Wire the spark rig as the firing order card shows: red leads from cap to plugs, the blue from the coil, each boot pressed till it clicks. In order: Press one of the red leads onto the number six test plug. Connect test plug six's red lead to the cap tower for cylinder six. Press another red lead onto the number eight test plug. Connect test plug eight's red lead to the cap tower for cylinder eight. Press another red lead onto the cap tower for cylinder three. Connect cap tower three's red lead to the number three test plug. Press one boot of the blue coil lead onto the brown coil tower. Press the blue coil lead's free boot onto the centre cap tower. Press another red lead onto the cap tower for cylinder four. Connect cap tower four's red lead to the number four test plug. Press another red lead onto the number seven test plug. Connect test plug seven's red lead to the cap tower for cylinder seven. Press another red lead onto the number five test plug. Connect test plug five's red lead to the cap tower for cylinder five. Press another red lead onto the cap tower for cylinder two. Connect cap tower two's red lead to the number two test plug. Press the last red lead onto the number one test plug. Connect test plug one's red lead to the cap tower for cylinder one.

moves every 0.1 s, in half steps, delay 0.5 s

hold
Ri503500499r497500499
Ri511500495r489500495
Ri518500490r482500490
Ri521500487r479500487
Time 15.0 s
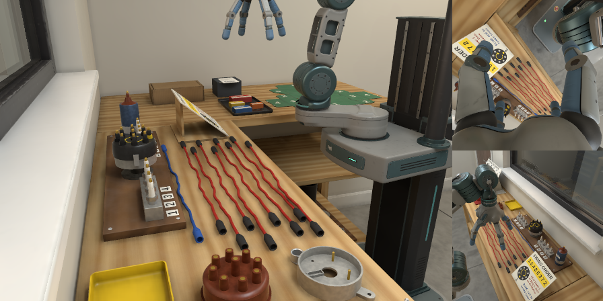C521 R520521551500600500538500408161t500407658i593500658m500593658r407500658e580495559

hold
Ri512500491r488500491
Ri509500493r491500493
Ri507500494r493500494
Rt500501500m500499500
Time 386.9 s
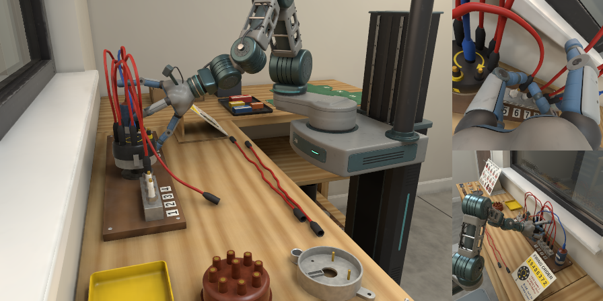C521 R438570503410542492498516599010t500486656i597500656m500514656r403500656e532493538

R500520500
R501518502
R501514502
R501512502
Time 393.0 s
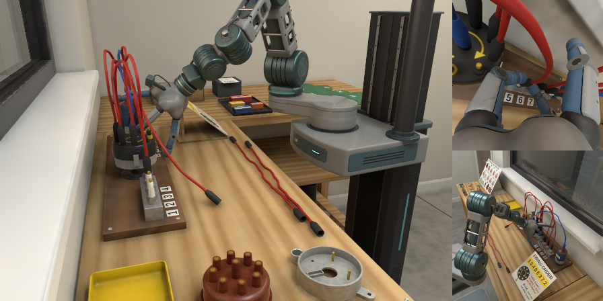C521 R439578503425566505508501600009t500485654i599500655m500513655r399500654e527491535

R501502502t500507497m500489494
R500502500500500500500t500499500i501500500m500501500
Rt500498500i501500500m500502500
hold
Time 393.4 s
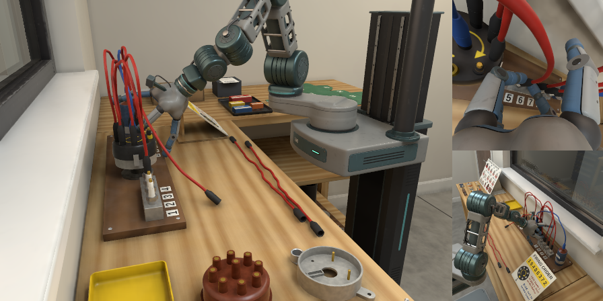C521 R439578503424565505508501600009t500486654i598500655m500513655r402500655e527492534

hold
hold
Rm500499499
Rt500501499
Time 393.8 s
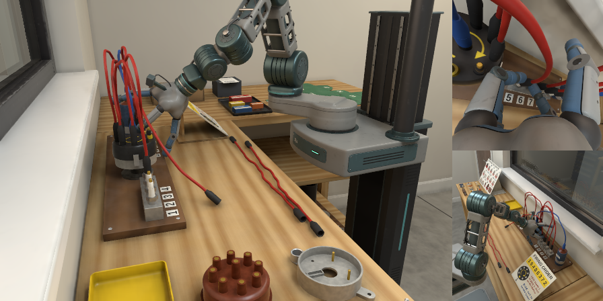C521 R439578503424565505508501600013t500484655i598500655m500515656r402500655e527491535

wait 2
R520494499e515500508
R541490498
R572488497t500501500
R591494492t500498502i512500493m500504501r488500493
R606494494t500496503i516500490m500505502r485500491
R608492499501500497500t500496503i520500487m500505502r481500488
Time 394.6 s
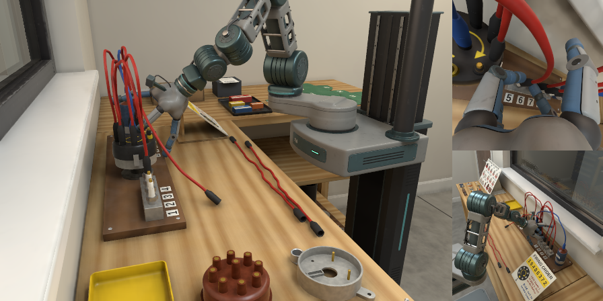C521 R439578503425566505508501600014t500483654i598500655m500516655r402500655e527491535

R601488507500498487500i515500489r486500490
R588484518499496474500i510500492r489500492
R568484525500486462500
R549484528503474456500
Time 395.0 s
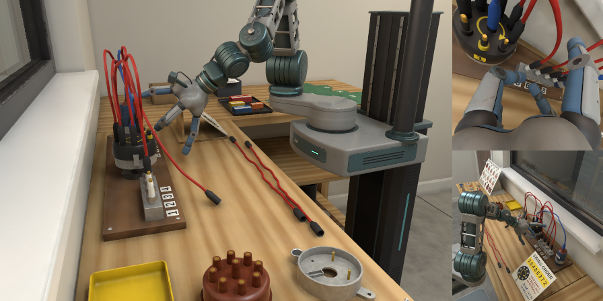C521 R456576502424565505508502600016t500482655i604500652m500517656r396500652e535489538

R539484526503460461500r499500499
R535484523501450471500t500499500i501500499r499500499
R534484524499444480500
R533486522500440487500
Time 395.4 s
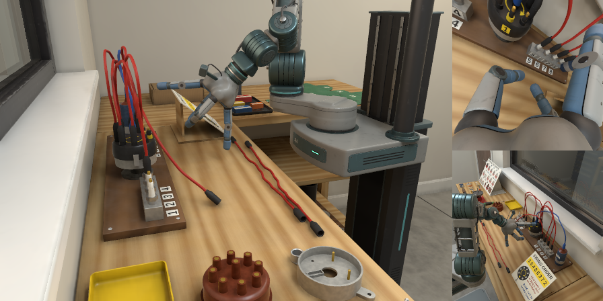C521 R476574504433574502505502600023t500479657i622500640m500521657r378500640e544485548

R534486524501440493500
R535486521501442497500
R538486511505444497500
R538488495511444495500
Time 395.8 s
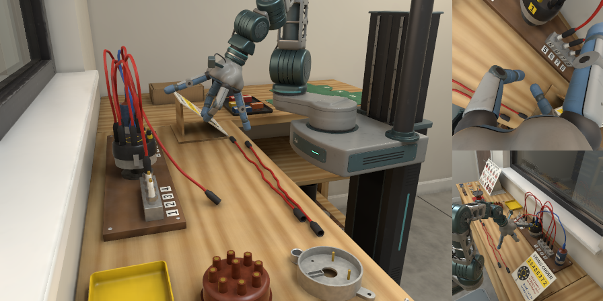C521 R485571509454588487475501597023t500479657i623500639m500521657r376500638e551483568

R526494470514444493500
R515500453518446491500
R507502441521446492500
R506502437523446491500
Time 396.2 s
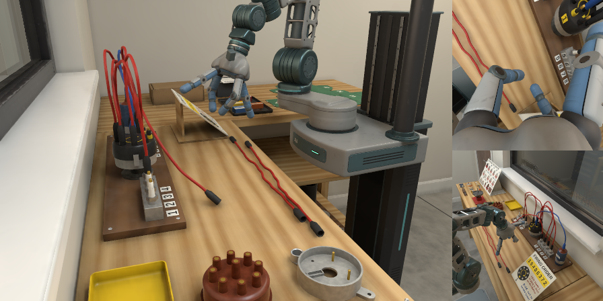C521 R493568513467590471437501577024t500478657i624500639m500521657r376500638e562484578

R506502437521446492500
R507504437521444492500
R507504437520444491500
R508504434522446490500
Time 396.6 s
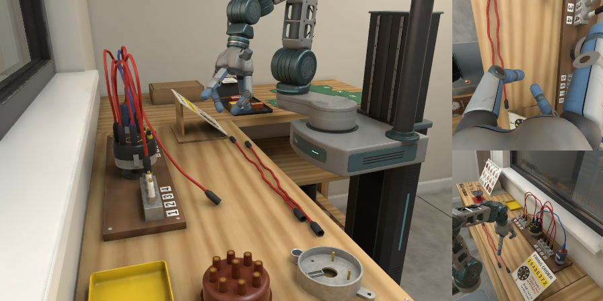C521 R499567506483594472411498546024t500478657i624500639m500521657r376500638e559484575

R507504432522446490500
R508504429520446491500
R509504427520446491500
R510506424522446490500e454530389
